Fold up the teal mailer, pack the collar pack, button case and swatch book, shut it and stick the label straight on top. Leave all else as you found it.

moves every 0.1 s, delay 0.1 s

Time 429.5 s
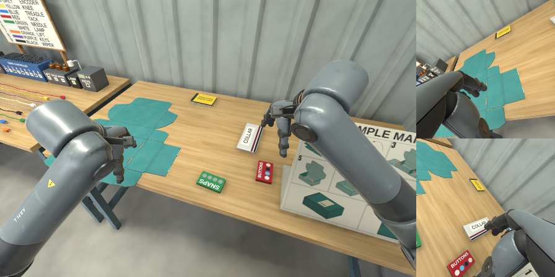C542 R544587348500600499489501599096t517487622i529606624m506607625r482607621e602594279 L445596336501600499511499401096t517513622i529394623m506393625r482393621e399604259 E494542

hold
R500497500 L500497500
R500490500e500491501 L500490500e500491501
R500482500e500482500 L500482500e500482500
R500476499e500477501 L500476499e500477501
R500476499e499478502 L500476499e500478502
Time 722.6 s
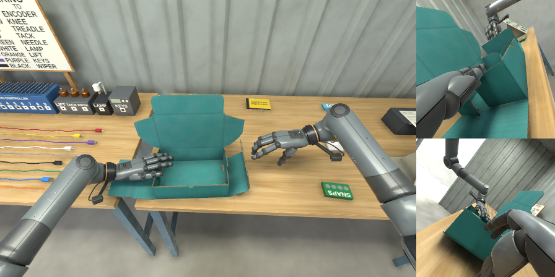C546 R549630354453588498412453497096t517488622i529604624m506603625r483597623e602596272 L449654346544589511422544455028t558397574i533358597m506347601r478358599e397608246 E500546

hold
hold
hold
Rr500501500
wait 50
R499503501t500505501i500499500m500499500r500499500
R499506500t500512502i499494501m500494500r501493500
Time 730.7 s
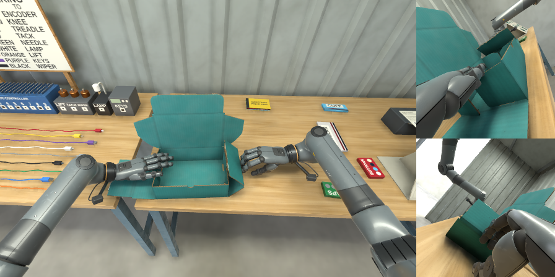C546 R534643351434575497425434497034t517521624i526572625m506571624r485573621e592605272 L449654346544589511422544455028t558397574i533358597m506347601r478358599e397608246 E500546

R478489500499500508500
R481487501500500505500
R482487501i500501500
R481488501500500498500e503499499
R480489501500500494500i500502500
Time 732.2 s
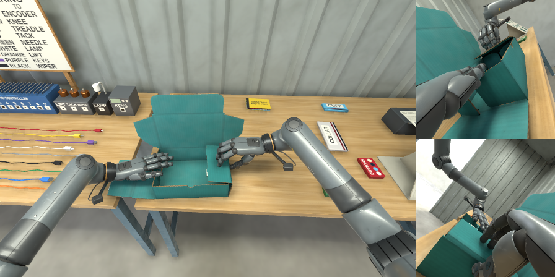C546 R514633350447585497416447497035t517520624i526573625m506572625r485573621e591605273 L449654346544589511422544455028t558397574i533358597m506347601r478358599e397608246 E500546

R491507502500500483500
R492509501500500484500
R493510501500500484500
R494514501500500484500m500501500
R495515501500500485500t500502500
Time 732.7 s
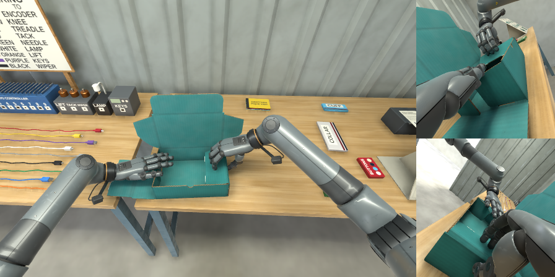C546 R511638350477597499403477496035t517521623i526573625m506572624r485573621e591599281 L449654346544589511422544455028t558397574i533358597m506347601r478358599e397608247 E500546

R496511501500500490500
Rt500504500i500498500m500499500r500495500
Rt501509499i500495499m500497500r501494500
Rt501514497i499493498m500496499
Rr500497499
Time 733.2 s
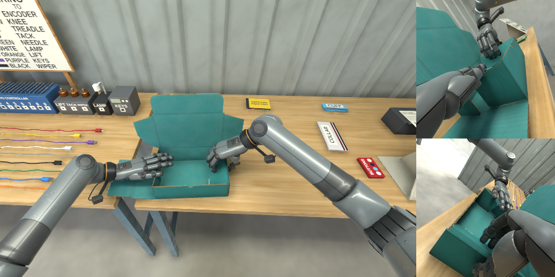C546 R511640350486599499401486496035t517520623i526571624m506572624r485569621e591598282 L449654346544589511422544455028t558397574i533358597m506347601r478358599e397608246 E500546

Rt501511498i500497499r500497499
Rt501507499i500499500m500500501
Rt501506500i500500501r500499500
R497503500500500500500t500505500i500501501
R497507500500500496500t500503500i500502501m500501500
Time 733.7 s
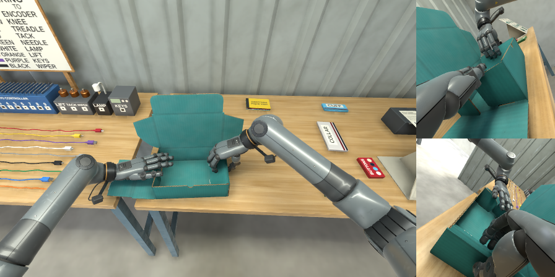C546 R511640350487599499401486496032t517521623i526569624m506571625r486567621e591598282 L449654346544589511422544455028t558397574i533358597m506347601r478358599e397608246 E500546

R496512501499499492500t500503499
R496514501499499491500t501502500m500501500r500501500
R497513501500500492500t501501500m500501500r500499500
R499509500r500499500
Rt500502500i500501500m500501500r500499500
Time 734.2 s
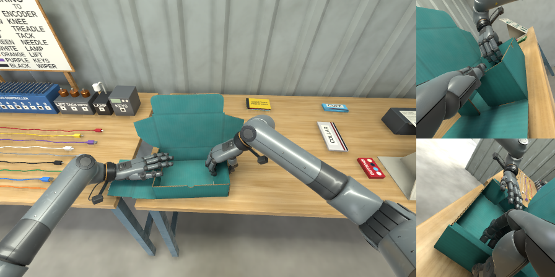C546 R511645350500600500400500496036t517519624i526571625m506572625r486567621e589597285 L449654346544589511422544455028t558397574i533358597m506347601r478358599e397608246 E500546

hold
hold
Rt502510500i499493500m500492500
Rt502514501i499487497m500489497
Ri499487497m500488496
R499503501i499488496m500488495
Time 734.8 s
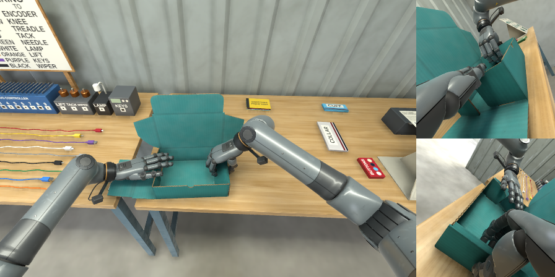C546 R511645350500600500400500496030t517521625i525567625m506567624r486567621e589597285 L449654346544589511422544455028t558397574i533358597m506347601r478358599e397608246 E500546

R498503501499500500500i499488496m500489495
Ri499488495m500489494
Ri499488495m500489494
Ri499489494m500490493
hold
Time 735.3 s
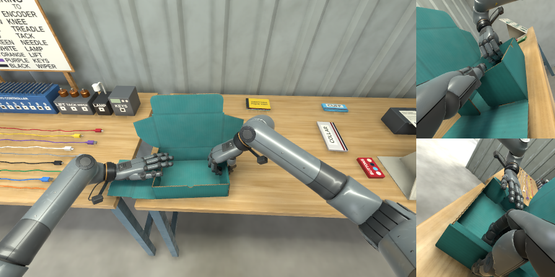C546 R511645350500600500400500496012t517522626i524550619m506550616r486567621e589597285 L449654346544589511422544455028t558397574i533358597m506347601r478358599e397608246 E500546

hold
hold
hold
Rt501525494i501513507m500514511r500495500
Rt502536488i501508505m500512509r501492500
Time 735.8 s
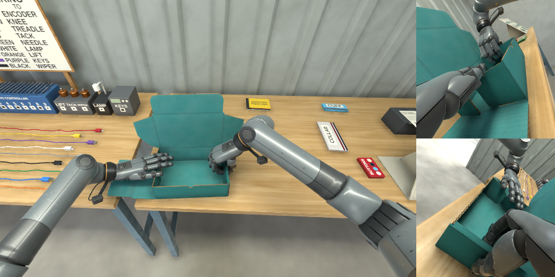C546 R511645350500600500400500496008t517522626i524546616m506547613r486567621e589597285 L449654346544589511422544455028t558397574i533358597m506347601r478358599e397608246 E500546

Rt504544483i500499501m500505505
Rt505533486i499490495m500494497
Rt505526489i499487495m500491496r500498500
Ri499486494m500490495 Lt502501500
Ri499486494m500490495 Lt503501500
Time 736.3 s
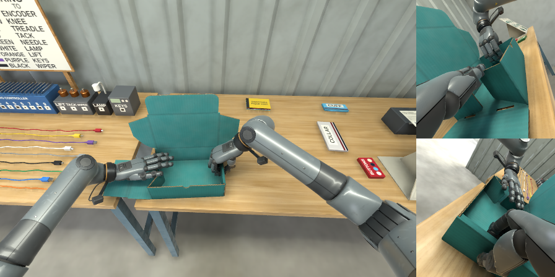C546 R511645350500600500400500496004t516537623i524557622m506558622r486559621e589597285 L449654346543589512422544455028t556396575i533358597m506347601r478357598e397608246 E500546

hold
Ri499486494m500489494
L499500497
L498484494e489491495
Rt506526489i499486493m500489493 L498470494
L499462494r500501501
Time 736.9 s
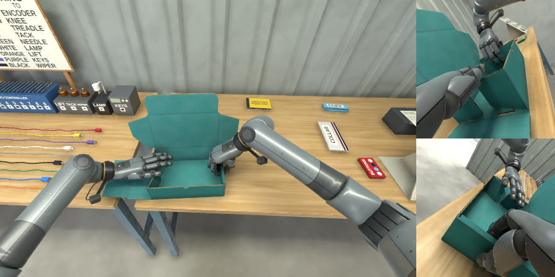C546 R511645350500600499400500496003t516537623i524556622m506557622r486558621e589597284 L449649344542590511422542454028t558397574i533358597m506347601r479359601e396606244 E500546

R503500500i499485493m500488492 L505464493499498501500
R506500500t505525490i499487494m500490494r500495498 L514471493498493503500
R510500501500501500500 L523478493498488504500
R512500501i499486493m500488492r500499500 L529482492498485505500
R513500501500501500500 L532484491498484505500
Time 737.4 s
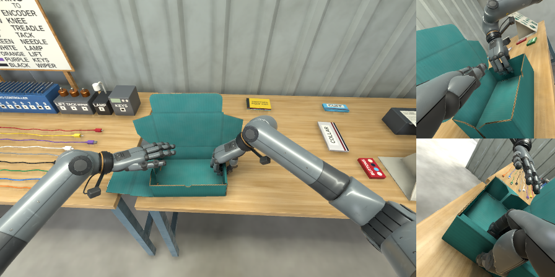C546 R514645350500600499400500497003t517536624i524556622m506556621r487556620e590597284 L455634341536592513427537443029t559397575i533358597m506347601r479360601e390601239 E500546

R512500501t505525490i499485493m500488492r500502501 L533485492499483505500e517517493
R512500501 L533485493499483505500e527526496
R512500501500501500500i499487494m500489493r500498499 L533485493498483505500
R512500501 L532485493498483505500
R512500501 L532485493498482505500
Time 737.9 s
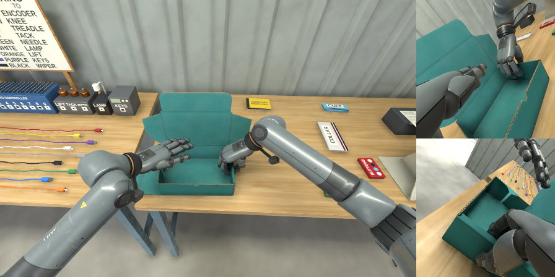C546 R520646351500600499400500498003t517536624i524556622m506556621r487557621e593596282 L472625337521596518445527421029t559397575i533358597m506347601r479360601e399610238 E500546

R513500502500501500500i499485493m500488492r500501501 L532485494498482506500
R513500502 L532485494498483506500
R509500501 L524488495499487505500
R504500500i499486494m500489493r500499499 L511494498
L502499499
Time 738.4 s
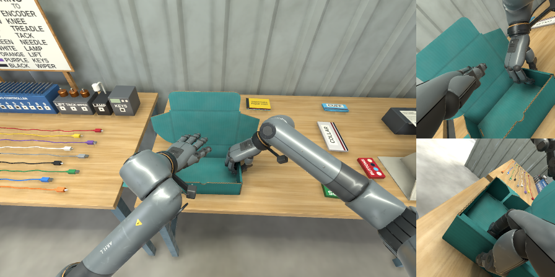C546 R526646351500600499400500499003t517536624i524556622m506556620r486558622e595595280 L487618334507598519468521408029t559397575i533358597m506347601r479360601e418620247 E500546

hold
Ri499486493r500498499
hold
Rt505526490i499484492m500488492r500501501
R500499499
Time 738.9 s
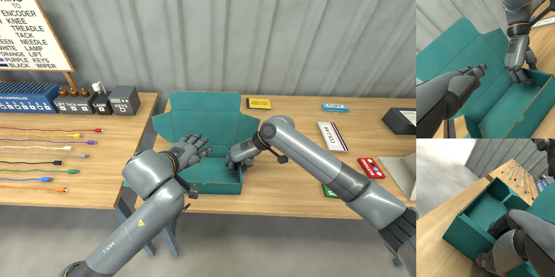C546 R526646351500600499400500499003t517536624i524556622m506555620r487556620e596595280 L487618334507598519467521408029t559397575i533358597m506347601r479360601e419620248 E500546

R500499498i499486493m500490494r500498499
Rr500498499 L500500500
hold
Ri499483491m500488492r500503501
Li500501501
Ri499485493m500490494r500498499 Lt500503503i499508508m500507507r500502502
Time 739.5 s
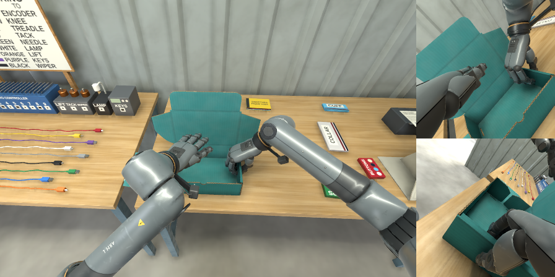C546 R526646351501600499400500499003t517536624i524556622m506555620r486558621e596595280 L487618334507598519467521408028t559397575i533358597m506347601r479360601e419620248 E500546

R500499500 Lt500515510i496536526m500544523r502521514
Lt492528513i493567530m500590509r507571514
Ri499483491m500489493r500502501 Lt480540509i492581516m500594470r508593479
Lt469542498i494557502m500559451r505570452
Ri499485492m500491494r500498499 Lt474532494i498527496
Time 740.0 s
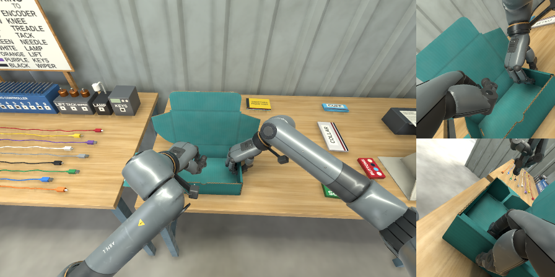C546 R526645351500600499400500499003t517536624i524556622m506555620r487557621e596595280 L487618334507598519467521408000t545430588i525435628m506449598r487448601e419620248 E500546

hold
Lt491508497i500498501r500501493
R500500500t504526489i499483491m500489493r500502501 L503501500t492504496m500500499r500500496
R500502500 L520503502502498499500t492504497
L529504503t493505496i501490503
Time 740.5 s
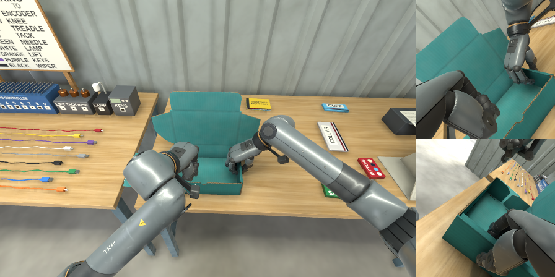C546 R526646351501600499400501499003t517536624i524556622m506555620r487557621e596595280 L488618335507598520468521408000t535452586i523464619m506456575r487460567e419620248 E500546

Ri499485493m500491495r500497499 L519503502501499500500
R500501500 L505501501t494505496i501489504
Lt494505496i501487505
R499500500i499483492m500488493r500503501 L500500500t495506496
R500501500 L517502502501499499500i501486506
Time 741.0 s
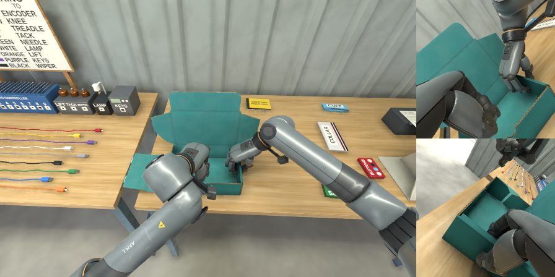C546 R526646351501600499400501499003t517536624i524556622m506556620r487556621e596595280 L495619335507597522469523408000t535454585i522465618m506456575r487460567e424621251 E500546

R500502500501501500500 L540506505503497498500t495507496
Ri499485492m500491494r500496498 L552507506505496499500t496507496e530501518
L552507505505496499500t496507497i501485506e520495530
L543510505504497499500t495506496e510491533
R500502500i499483491m500488493r500502501 L531514504502498498500e506491525
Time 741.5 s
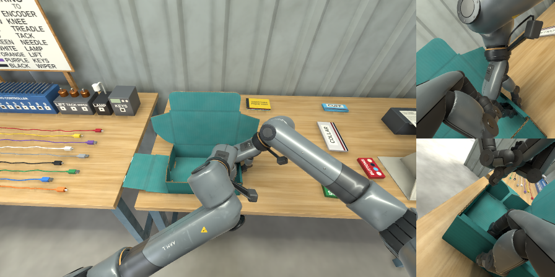C546 R526646351501600500400501500003t517536624i524555621m506556620r487556620e596596280 L517622338507596528475529408000t535456585i522465618m506456575r487460567e435621260 E500546

L518517503e502495512
L507519501t495504497e498499501
Ri499485493m500491495r500496499 L501514500500500500500t495505496e496501497
hold
L499502501500500500500t495504497
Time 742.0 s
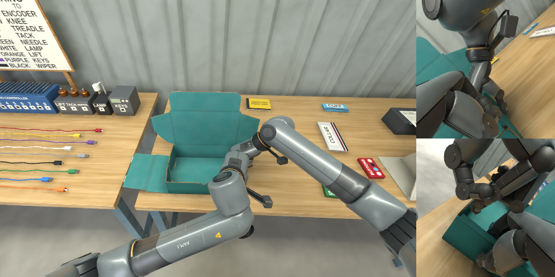C546 R526646351501600500400501500003t517536624i524555621m506556620r487556621e596596280 L524630339507595530477531408000t535457585i522465618m506456575r487460567e436619266 E500546

Ri499483491m500489493r500504501 Lt495505496
hold
L500501501503496499500t495504497
Ri499485493m500491495r500495498 L501501502507490499500t495505496
L502501501510487499500
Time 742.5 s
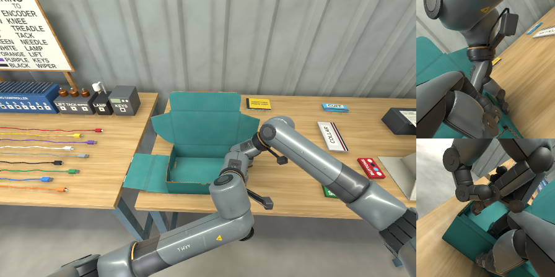C546 R526646351501600499400501500003t517536624i524555621m506555620r486559622e596596280 L524630339507594534481535408000t535456585i522465618m506456575r487460567e436619265 E500546

L501501501511487499500t495504497
Ri499483491m500489493r500502501 L501503501508490499500t495505496
L501506501504496499500
L500508501t495504497
Ri499485493m500491495r500497499 L499509500500500500500t494505496
